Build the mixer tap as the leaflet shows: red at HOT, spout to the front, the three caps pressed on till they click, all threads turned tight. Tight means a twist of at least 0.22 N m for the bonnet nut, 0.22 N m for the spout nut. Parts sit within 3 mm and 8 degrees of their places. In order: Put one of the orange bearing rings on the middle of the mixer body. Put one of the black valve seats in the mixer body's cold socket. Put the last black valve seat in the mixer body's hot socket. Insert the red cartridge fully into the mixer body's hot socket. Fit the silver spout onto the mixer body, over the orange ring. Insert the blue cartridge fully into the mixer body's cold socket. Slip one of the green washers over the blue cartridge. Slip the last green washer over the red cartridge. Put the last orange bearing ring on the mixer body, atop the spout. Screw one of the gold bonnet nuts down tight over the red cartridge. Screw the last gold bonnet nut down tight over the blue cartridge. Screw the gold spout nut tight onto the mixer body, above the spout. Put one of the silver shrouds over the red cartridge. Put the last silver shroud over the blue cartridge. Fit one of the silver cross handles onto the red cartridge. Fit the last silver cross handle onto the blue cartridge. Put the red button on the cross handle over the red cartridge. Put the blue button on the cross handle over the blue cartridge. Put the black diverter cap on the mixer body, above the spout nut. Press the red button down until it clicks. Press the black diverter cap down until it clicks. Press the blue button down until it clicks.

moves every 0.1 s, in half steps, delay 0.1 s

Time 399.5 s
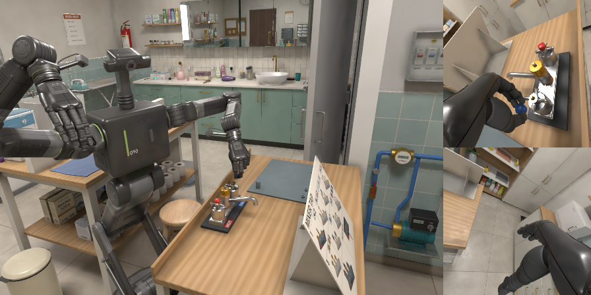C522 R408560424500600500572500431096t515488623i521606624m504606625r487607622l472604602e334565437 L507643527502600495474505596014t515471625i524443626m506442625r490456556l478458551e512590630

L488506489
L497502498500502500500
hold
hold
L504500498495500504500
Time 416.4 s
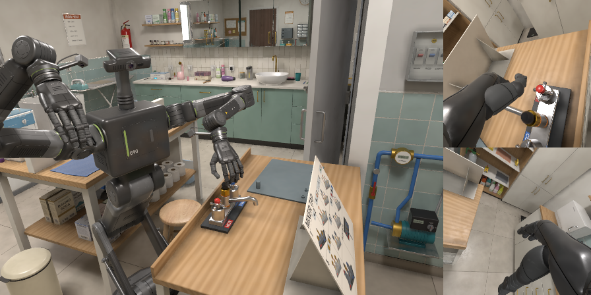C522 R409560424500600500572500431096t515488623i521606624m504606625r487607622l472604602e334565437 L497633504501600500461500592000t542430588i516437628m505448599r488447603l468442598e522577597

Lt480525495i502517496m501508479l509520462
Lt491510497i500505499m500502493l503502484
Lt496502497i500503499m500500495r500500497l501500495
L497504494500502500500
L492512482500506500500t499501498
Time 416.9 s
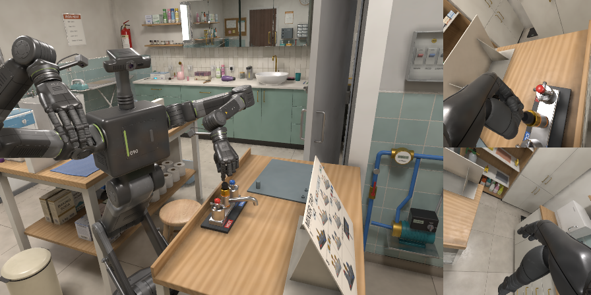C522 R409560425500600500572500431096t515488623i521606624m504606625r487607622l472604602e334565437 L496634503501600500462500592000t523455583i517452625m506456575r490460566l478462560e522577597

L484524463500512500500t499501498i500501500
L480536447500518500500t498501498
L475540442500520500500i500501500
L481532452500516500500i500499500
L487520470499510502500i500499500
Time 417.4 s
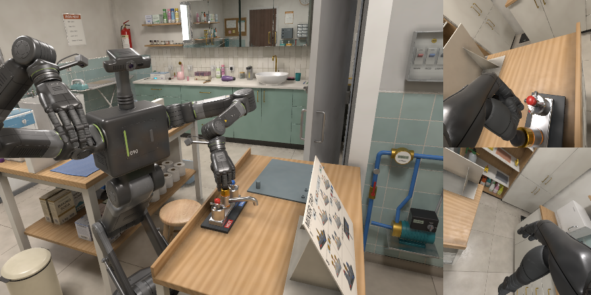C522 R409560424500600500572500431096t515488623i521606624m504606625r487607622l472604602e334565437 L492642491501600501474499597000t521456581i517453624m506456574r490460566l478462559e523580585

L495508488
hold
hold
hold
hold
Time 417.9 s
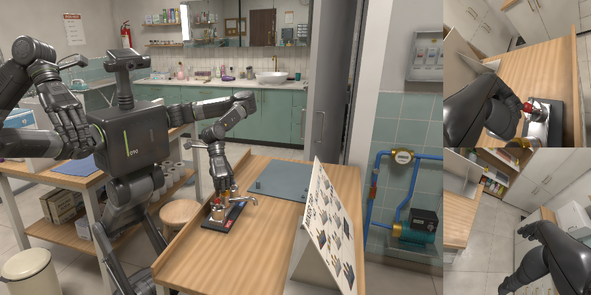C522 R409560424500600500572500431096t515488623i521606624m504606625r487607622l472604602e334565437 L491642490500600500475500597000t521456581i517452624m506456574r490460566l478462559e523581583

hold
L498506499
L497512498498502499500e500502493
L496518500e500502493
L498518503
L501520505
